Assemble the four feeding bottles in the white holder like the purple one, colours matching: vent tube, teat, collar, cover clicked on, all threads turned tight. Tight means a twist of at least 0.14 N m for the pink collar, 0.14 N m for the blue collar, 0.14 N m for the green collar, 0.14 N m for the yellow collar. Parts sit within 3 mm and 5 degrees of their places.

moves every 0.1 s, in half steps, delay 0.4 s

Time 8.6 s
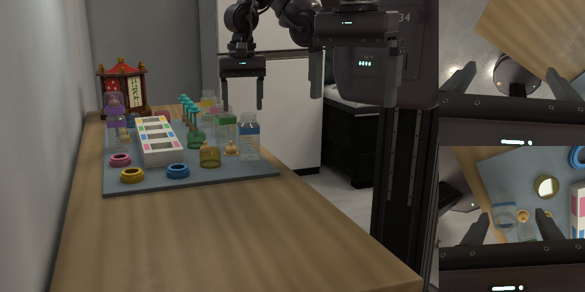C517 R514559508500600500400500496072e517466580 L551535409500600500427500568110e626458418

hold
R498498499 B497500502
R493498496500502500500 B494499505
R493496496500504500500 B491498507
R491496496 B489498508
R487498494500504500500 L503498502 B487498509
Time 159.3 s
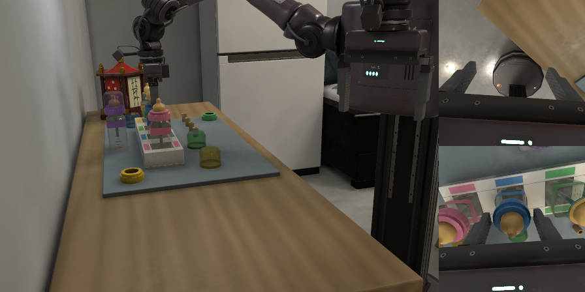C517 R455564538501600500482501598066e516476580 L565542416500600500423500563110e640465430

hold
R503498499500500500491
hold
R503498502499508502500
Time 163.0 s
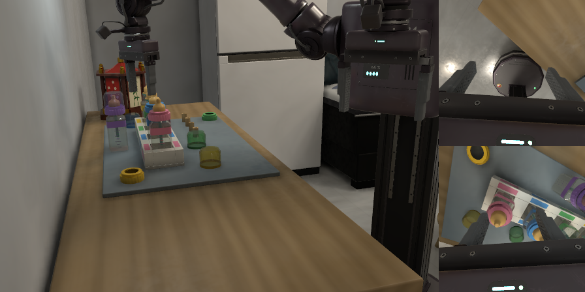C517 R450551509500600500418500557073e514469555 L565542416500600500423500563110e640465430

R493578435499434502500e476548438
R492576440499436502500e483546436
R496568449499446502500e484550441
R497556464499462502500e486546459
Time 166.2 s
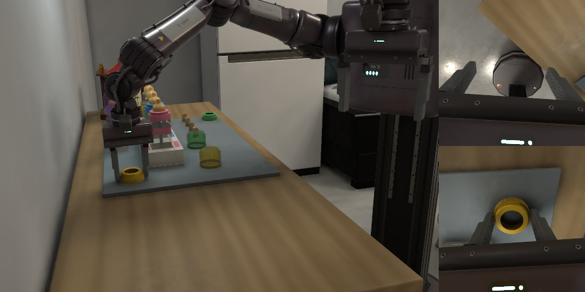C517 R447591483500600500404500471056e502494532 L565542416500600500423500563110e640465430

R503420524500476500500e513468513
R503420545500454500500e517458526
R502420566500436500500e519456537
R499424577500424500500e520460542
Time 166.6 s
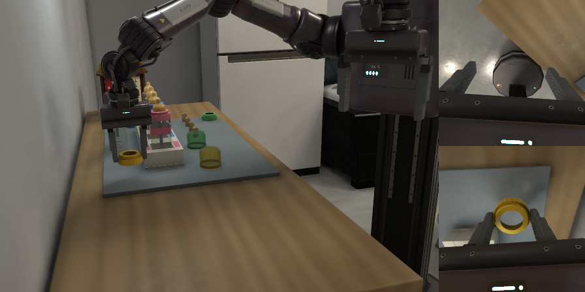C517 R447575484500600500406500465056e504487534 L565542416500600500423500563110e640465430

R499432581502416501500e517466543
R500442582502414501500e519468539
R499454584502414501500e522470536
R499464584502414501500e519478537
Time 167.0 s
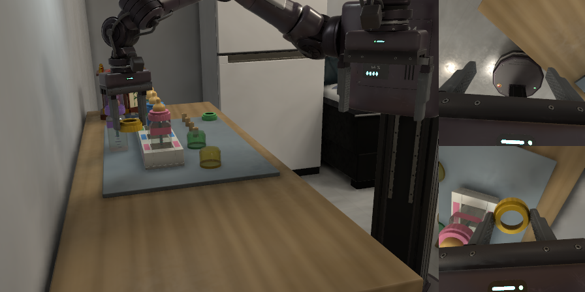C517 R446558499500600499435499424056e508477544 L565542416500600500423500563110e640465430

R500470582500414500500e518480534
R501476585501414498500e515486532
R499482584502412501500e516488530
R500488582502412501500e513494531
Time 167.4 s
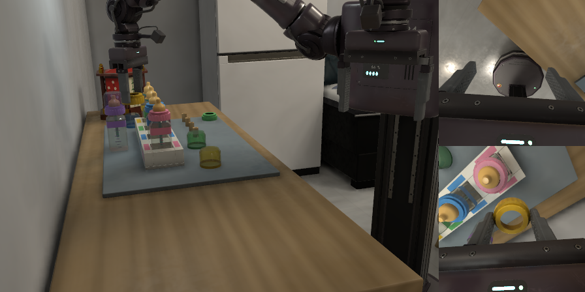C517 R446550515500600500487500401056e513470555 L565542416500600500423500563110e640465430

R500490582500414500500e513494528
R500492582500414500500e511496527
R499494584502412501500e509498526
R499498584502414501500e506502523
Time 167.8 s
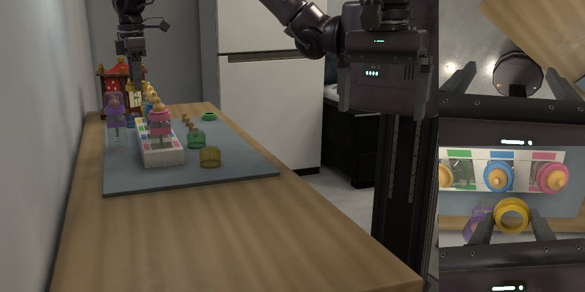C517 R445546536500600500557500418056e517467564 L565542416500600500423500563110e640465430

R500500582500414500500e508500517
R500502582500414500500e506500516
R499500581502414501500e507498512
R499502581502412501500e509492501
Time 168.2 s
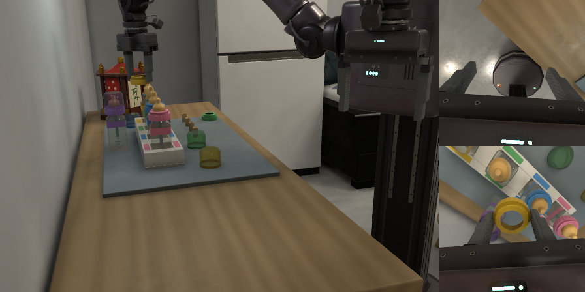C517 R444545552500600500593500462056e520466571 L565542416500600500423500563110e640465430

R500502582500414500500e510490492
R500502575500422500500e507492490
R499502567501430503500e507486478
R500502550502446501500e506486473
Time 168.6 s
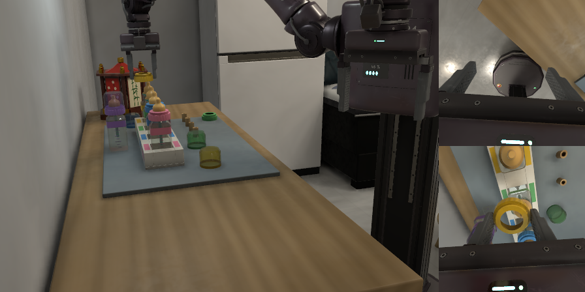C517 R443546570500600500596500527056e523465575 L565542416500600500423500563110e640465430

R505500532500466500500e500492478
R503498514500482500500
hold
R502498501
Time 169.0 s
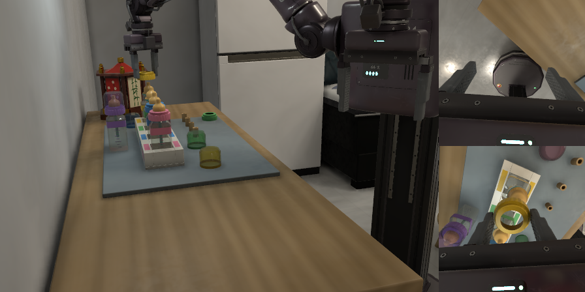C517 R443547585500600500570500572056e525462571 L565542416500600500423500563110e640465430

hold
hold
R503510499
R503526499
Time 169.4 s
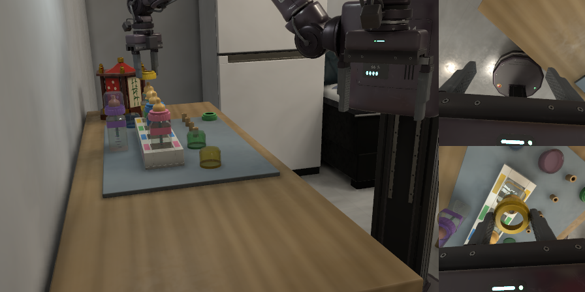C517 R443547587500600500564500577056e525461570 L565542416500600500423500563110e640465430

R503544499
R503556499
R503548499499500502500
R503532499
R504518501
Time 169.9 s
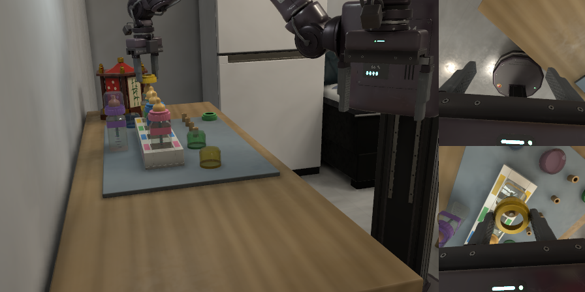C517 R443553587501600500564499577056e524463571 L565542416500600500423500563110e640465430

R504522501500502500500
R504522501499536497500
R504520501498580496500
R503516502499602497500
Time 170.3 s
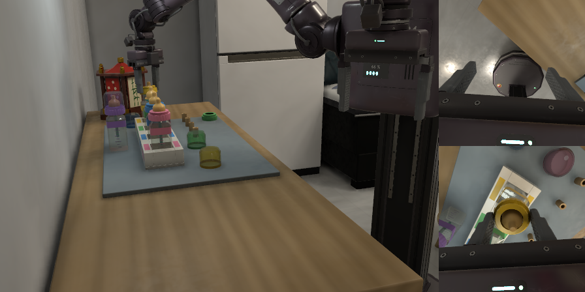C517 R442559587499600500564501577056e522465573 L566542416500600500423500563110e640465430

R503504499500608500500
R504500501502608501500
R504500501500608500500
R503500502500608500500e490528529
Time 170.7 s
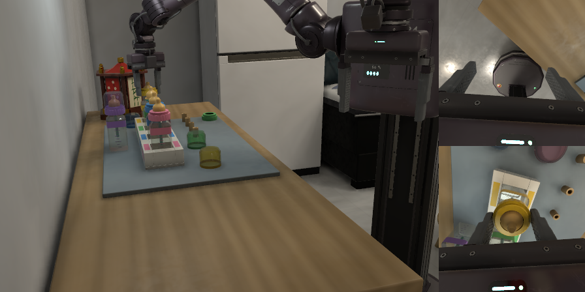C517 R442562587500600500593500537055e521467576 L565542416500600500423500563110e640465430

R503500502500608500500
R503500502500608500500
R504500501500606500500
R503500499500606500500
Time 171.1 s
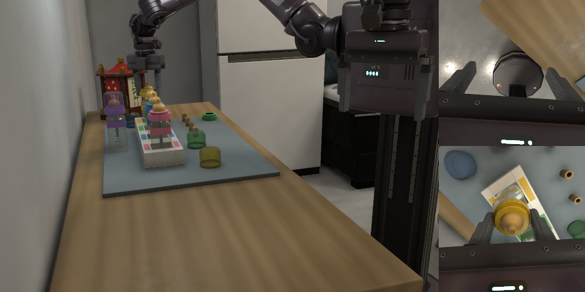C517 R443562586500600500590500457055e520472582 L565542416500600500423500563110e640465430

R502500501500608500500
R503500502500608500500e492518509
R503500502500608500500e496506499
R504500501500608500500e495502497
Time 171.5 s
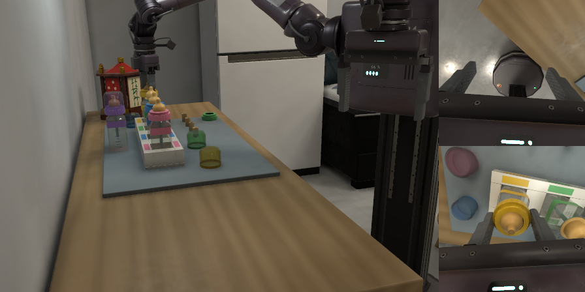C517 R443563586500600500521500402055e519477587 L565542416500600500423500563110e640465430

R504500501500608500500e494504498
R503500502500608500500e495502497
R502500501500608500500e494502494
R503500499500606500500e494500494
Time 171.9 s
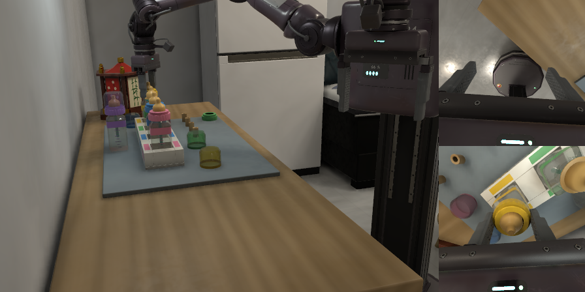C517 R443563587500600500443500418055e518479589 L565542416500600500423500563110e640465430

R504498501500606500500e495502497
R504498501500608500500e495502497
R504498501500608500500e493502496
R504498501501606498500e493504496
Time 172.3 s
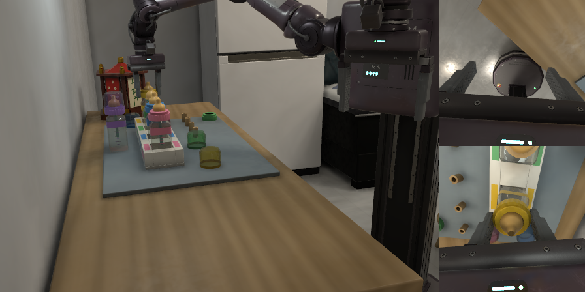C517 R443563587500600500401500485055e518479589 L565542416500600500423500563110e640465430

R503498502501606498500e492504494
R503498502501608498500e494500491
R503500502500608500500e496500492
R504500501500608500500e495504497
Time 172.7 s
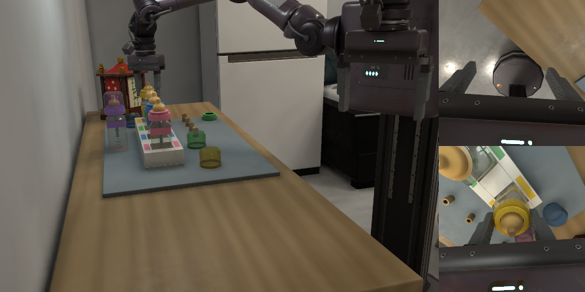C517 R443563586500600500416500554055e518480590 L565542416500600500423500563110e640465430

R504500501501608498500e493504496
R502500501501606498500e493504496
R503500502500606500500e495504497
R503500502500608500500
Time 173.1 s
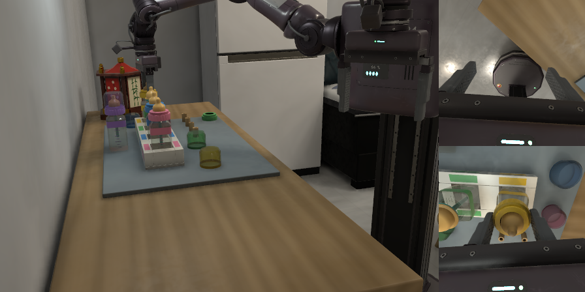C517 R443563586500600500492500600055e518480589 L565542416500600500423500563110e640465430

R503500502500606500500e492520509
R502500501500570500500
R504500501500526500500
hold
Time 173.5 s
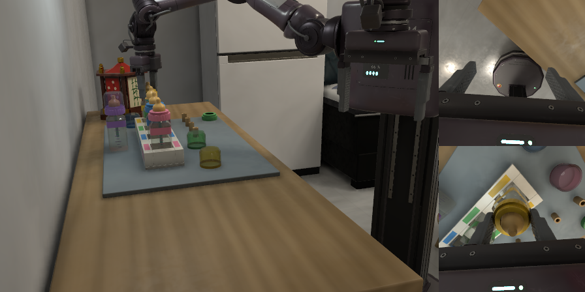C517 R443563587500600500567500574055e518481590 L565542416500600500423500563110e640465430

hold
R502498501500500500511
hold
hold
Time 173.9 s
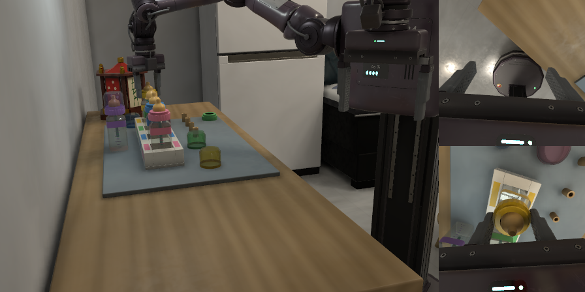C517 R443563587500600500581500558055e518483592 L565542416500600500423500563110e640465430

hold
hold
hold
R506498499500498500500
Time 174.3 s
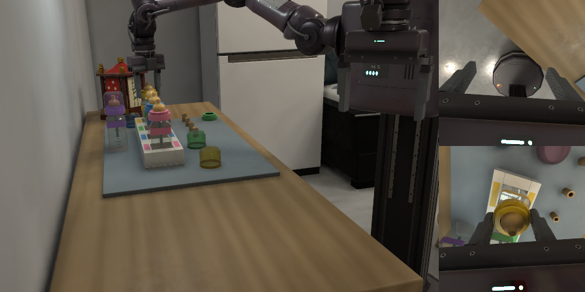C517 R443563587500600500582500558062e517483591 L565542416500600500423500563110e640465430

R506498499500464500500
R503498499500422500500
R504498501500400500500
R504498501499396502500e504474479
R504496501499396502500
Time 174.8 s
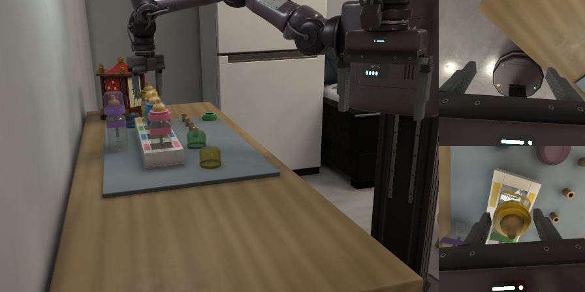C517 R443563587500600500579500561066e517482591 L565542416500600500423500563110e640465430

R504496501502396501500
R502498501502396501500
R502498501500396500500
R504498501500396500500e503478471
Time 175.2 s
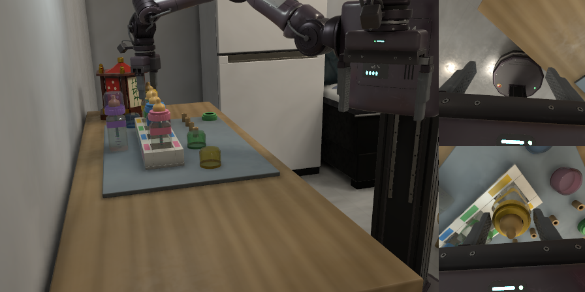C517 R443563587500600500516500599066e519476587 L565542416500600500423500563110e640465430

R504498501499396502500
R504498501499396502500
R502496501500396500500
R502498501500396500500
